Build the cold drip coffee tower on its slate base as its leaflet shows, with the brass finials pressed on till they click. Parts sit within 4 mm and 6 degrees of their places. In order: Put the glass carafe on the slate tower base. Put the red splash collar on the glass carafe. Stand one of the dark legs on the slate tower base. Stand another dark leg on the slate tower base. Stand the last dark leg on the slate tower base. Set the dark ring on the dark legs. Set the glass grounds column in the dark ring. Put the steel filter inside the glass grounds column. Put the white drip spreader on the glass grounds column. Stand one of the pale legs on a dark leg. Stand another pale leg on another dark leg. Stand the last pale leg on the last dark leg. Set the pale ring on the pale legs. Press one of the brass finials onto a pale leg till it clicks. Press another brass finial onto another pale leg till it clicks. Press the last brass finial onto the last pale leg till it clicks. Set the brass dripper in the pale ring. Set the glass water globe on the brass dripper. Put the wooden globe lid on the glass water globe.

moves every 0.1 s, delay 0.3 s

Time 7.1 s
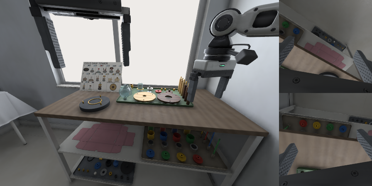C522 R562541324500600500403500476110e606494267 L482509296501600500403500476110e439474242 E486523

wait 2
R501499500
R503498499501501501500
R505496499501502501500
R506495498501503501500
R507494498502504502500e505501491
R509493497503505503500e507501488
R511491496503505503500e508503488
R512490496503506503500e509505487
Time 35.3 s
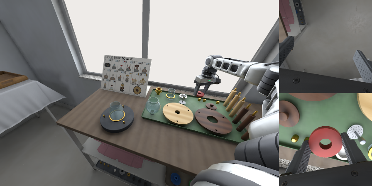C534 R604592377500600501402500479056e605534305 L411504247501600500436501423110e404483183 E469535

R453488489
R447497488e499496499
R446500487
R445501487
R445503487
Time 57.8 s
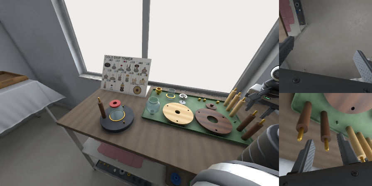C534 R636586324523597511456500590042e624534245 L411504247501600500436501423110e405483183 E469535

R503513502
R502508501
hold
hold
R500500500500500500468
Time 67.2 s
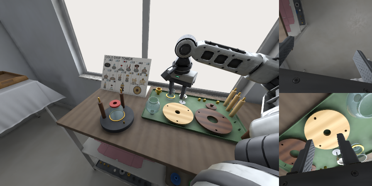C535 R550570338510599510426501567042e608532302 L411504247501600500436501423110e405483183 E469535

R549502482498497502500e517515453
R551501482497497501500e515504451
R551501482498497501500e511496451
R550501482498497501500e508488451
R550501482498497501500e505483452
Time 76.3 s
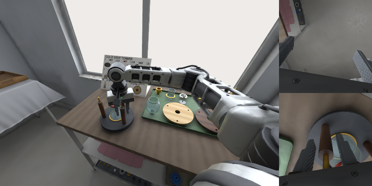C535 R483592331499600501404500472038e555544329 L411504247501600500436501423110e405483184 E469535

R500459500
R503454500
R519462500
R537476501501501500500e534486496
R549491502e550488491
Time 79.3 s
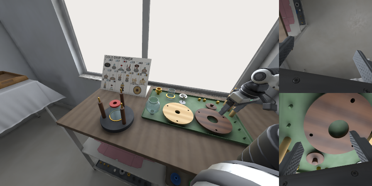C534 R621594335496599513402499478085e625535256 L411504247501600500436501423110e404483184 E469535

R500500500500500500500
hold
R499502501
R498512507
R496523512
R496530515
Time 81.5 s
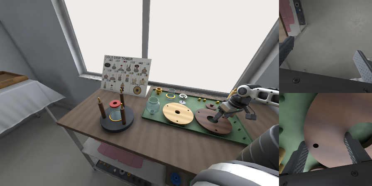C535 R624615342497599513402500479065e624538266 L411504247501600500436501423110e404483183 E469535

R468464504500492500500
R456469505499490500500
R451475506500490501500
R449479506500490501500
R448479506500489501500e496502521
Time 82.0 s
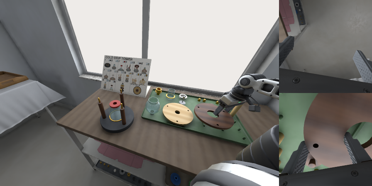C534 R617601343497599513404501473065e624538264 L411505247501600500436501423110e404483183 E469535

R448479506500489501500e494503524
R449478506500490501500e493502527
R449479506500490500500
R448480506499489500500
R448481506499489501500
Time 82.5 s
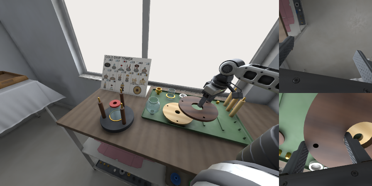C535 R590589346494599512411500454065e622537273 L411504247501600500436501423110e404483183 E469535

R448482506500490501500
R447484506500490501500
R446485506500489501500
R447485506500489500500
R447485506500490500500
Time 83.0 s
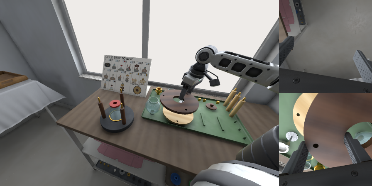C535 R561578350492599511422500438065e615536292 L411504247501600500436501423110e404483183 E469535

R447486506500490501500
R446487506500489501500e463491529
R446490506500489501500
R445493506500490500500
R445498506500490500500
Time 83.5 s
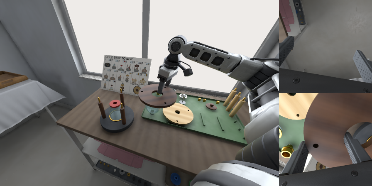C535 R532570353490599509436500424065e597534312 L411504247501600500436501423110e404483183 E469535

R445502506500489501500
R446504506500489501500
R447504506501490501500
R452504506501491501500e456497507
R459503505500492501500e462495503
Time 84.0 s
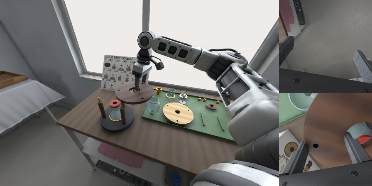C535 R502568357488599506452500412065e573530325 L411504247501600500436501423110e405483184 E469535

R470502504500494501500e471497501
R479501503500497500500
R490500502500499500500
R497500500
hold
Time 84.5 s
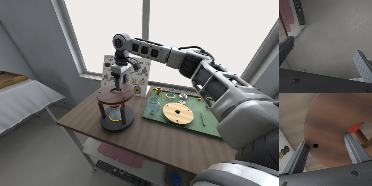C535 R478570359487599504467500406065e550529329 L411504247501600500436501423110e405483184 E469535

hold
hold
hold
R501501500
R500503500
R500505500
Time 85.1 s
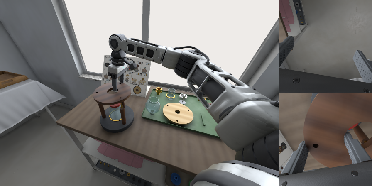C535 R475570360487599505468500405065e547529329 L411504247501600500436501423110e405483184 E469535

R500505500499499501500
R500505501
R500505500499500500500
R500505500
R500505500
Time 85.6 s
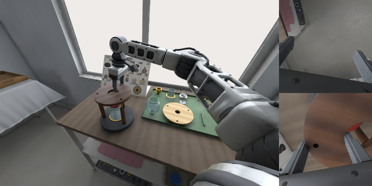C535 R475572360486599504469499405065e548530329 L411504247501600500436501423110e405483184 E469535

R500505500
R500505500
R500505500
R500505500
R500505499
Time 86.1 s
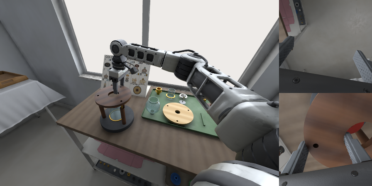C535 R475575360487599503468499405065e548532329 L411504247501600500436501423110e405483184 E469535

R500505499
R500505500
R500505500
R500505500
R500505499
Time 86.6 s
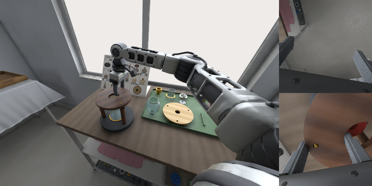C535 R475579360487599504468499405065e548533329 L411504247501600500436501423110e405483184 E469535

R500505500
R500505500
R500504500
R500502500
R500502500
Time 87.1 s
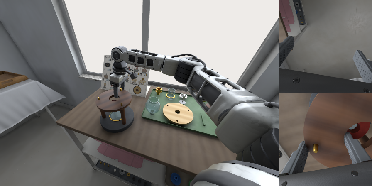C535 R475582360487599503468499405065e548535329 L411504247501600500436501423110e405483184 E469535

hold
hold
R500500500
hold
hold
hold
R500500500500500500515
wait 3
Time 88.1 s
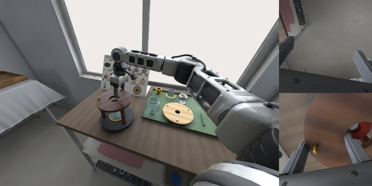C534 R475582360487599504468499405067e548535329 L411504247501600500436501423110e405483184 E469535

R500498500
R500492500
R504485501
R518480505
R533480511500501500500
R543488515
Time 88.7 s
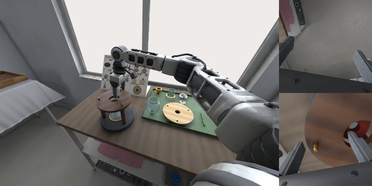C535 R475580360487599504468499405080e548535329 L411504247501600500436501423110e405483184 E469535

R547497517500501500494
R549503518500502500500e535501495
R549505518500502500500e534501493
R549508517e531503492
R548511517500501499500e527505492
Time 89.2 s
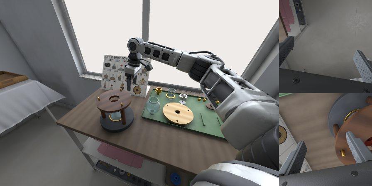C535 R496574367487599504467499406074e562533328 L411504247501600500436501423110e405483184 E469535

R548511518500502500500e527505490
R548511517500502500500e523503491
R548511517
R548510518500501500500
R548511517500502500500
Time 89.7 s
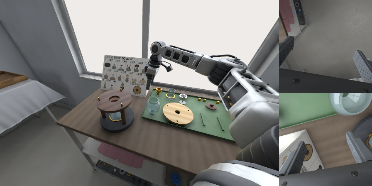C534 R522579377486599504464499407074e578535324 L411504247501600500436501423110e404483184 E469535

R548511517
R548511517501502499500
R547511517
R543510515500501500500
R537508513500501500500
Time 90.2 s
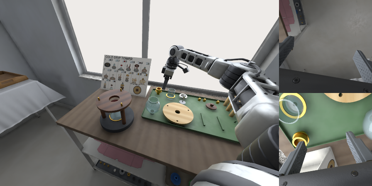C534 R549584386486599505462499408074e587537319 L411504247501600500436501423110e405483184 E469535

R529507511
R520505508501501499500
R510502504
hold
R501500500500500500500
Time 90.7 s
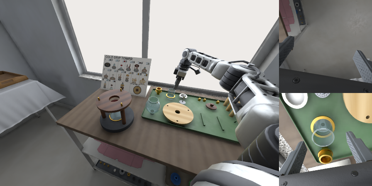C535 R569589393487599505460499408074e588538319 L411504247501600500436501423110e405483184 E469535

hold
R500500500
R498502501
R492510504
R487520506
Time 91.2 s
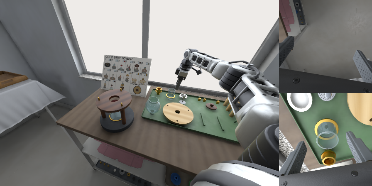C535 R571589393487599506460500409074e587539319 L411504247501600500436501423110e405483184 E469535

R486526506e488506505
R489527505
R493523503
R497518501
R499511501
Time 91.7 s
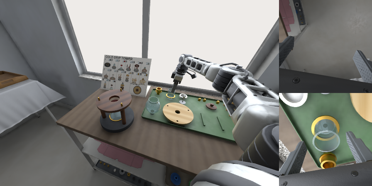C535 R566598396487599505460500409074e583541321 L411504247501600500436501423110e405483184 E469535

R499506501
R499503500
hold
hold
R500500500500500500465
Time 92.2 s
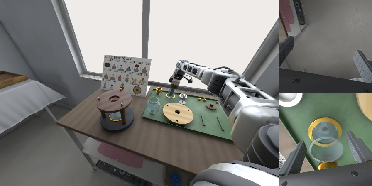C535 R564606397487599505459500409074e580544322 L411504247501600500436501423110e404483184 E469535

hold
hold
hold
R500496500
R500484500
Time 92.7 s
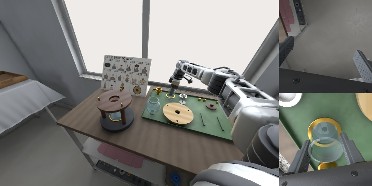C534 R564606396487599505459500409052e580544322 L411504247501600500436501423110e404483184 E469535

R497470498
R486463492
R474464485
R464468481
R460473478e506490498
R458475477e500490499
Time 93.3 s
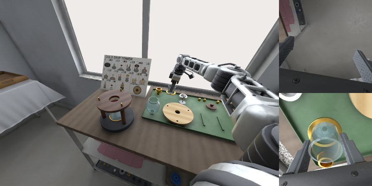C535 R561595395487599506459500409052e583540321 L411504247501600500436501423110e404483184 E469535

R458475477e497493502
R458475477e493492503
R458476478
R458476478
R458476477
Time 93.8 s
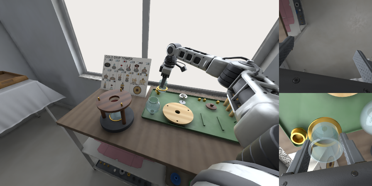C535 R540580384487599506459500409052e586536320 L411504247501600500436501423110e404483184 E469535

R458477477
R457479477
R456482476
R455485476e473488507
R454491475
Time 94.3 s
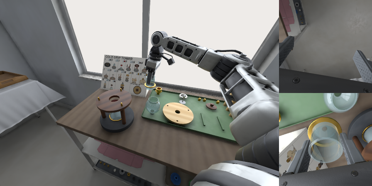C535 R517567371487599506459500409052e578531324 L411504247501600500436501423110e405483184 E469535

R454497475
R454502475
R456504476
R461504478
R467503482
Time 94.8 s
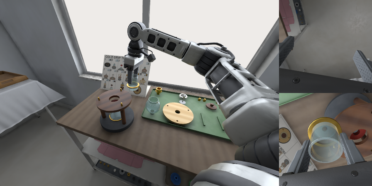C534 R493561358487599506459500409052e563527327 L411504247501600500436501423110e405483184 E469535

R475503487e480498500
R483502491e487496499
R492501495
hold
hold
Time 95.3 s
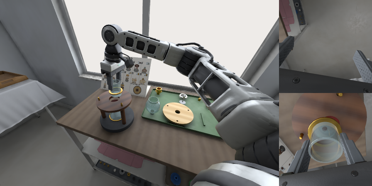C535 R473563347487599505459500409052e548527328 L411504247501600500436501423110e405483184 E469535

hold
R500505501
R500510501
R500510501
R500508501
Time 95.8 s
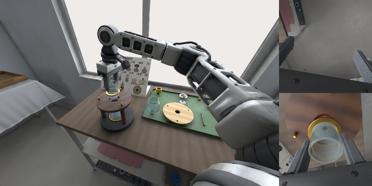C535 R471563346487599506459500409052e546526328 L411504247501600500436501423110e405483184 E469535

R500507500
R500506500
R500504500
R500503500
hold
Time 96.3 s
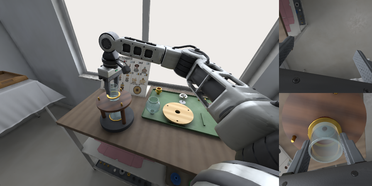C535 R471568347487599505460500409052e547528329 L411504247501600500436501423110e405483184 E469535

hold
hold
R501505500
R501509499
R500509499
R500505500500500500516
